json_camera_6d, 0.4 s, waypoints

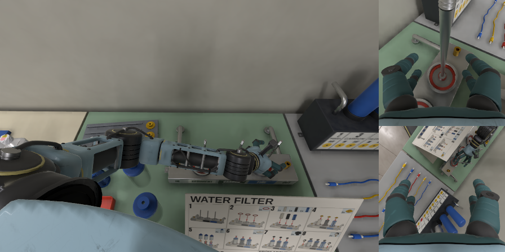R 529 114 221, -37 27 89, -59 -81 -1, 112, tips 19 -66 131, 19 66 131, -19 66 131, -19 -66 131. L 281 111 627, 70 2 71, 49 71 -51, 87, tips 19 52 131, 19 -51 131, -19 -51 131, -19 51 131. Base. Head 25 54. Camera 1501, 0 -58 -81
{"right": {"position": [0.529, 0.114, 0.221], "rotation": [-0.715, 0.530, -0.456, -0.592, -0.806, -0.007], "gripper": 0.112, "thumb": [0.019, -0.066, 0.131], "index": [0.019, 0.066, 0.131], "middle": [-0.019, 0.066, 0.131], "ring": [-0.019, -0.066, 0.131]}, "left": {"position": [0.281, 0.111, 0.627], "rotation": [0.514, -0.706, -0.488, 0.489, 0.708, -0.509], "gripper": 0.087, "thumb": [0.019, 0.052, 0.131], "index": [0.019, -0.051, 0.131], "middle": [-0.019, -0.051, 0.131], "ring": [-0.019, 0.051, 0.131]}, "base": [0.000, 0.000, 0.000], "head": [0.434, 0.946]}

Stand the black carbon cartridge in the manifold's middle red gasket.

{"right": {"position": [0.529, 0.114, 0.221], "rotation": [-0.715, 0.530, -0.456, -0.593, -0.805, -0.006], "gripper": 0.112, "thumb": [0.019, -0.066, 0.131], "index": [0.019, 0.066, 0.131], "middle": [-0.019, 0.066, 0.131], "ring": [-0.019, -0.066, 0.131]}, "left": {"position": [0.281, 0.031, 0.517], "rotation": [0.514, -0.705, -0.489, 0.489, 0.709, -0.509], "gripper": 0.087, "thumb": [0.019, 0.051, 0.131], "index": [0.019, -0.052, 0.131], "middle": [-0.019, -0.051, 0.131], "ring": [-0.019, 0.052, 0.131]}, "base": [0.000, 0.000, 0.000], "head": [0.433, 0.946]}
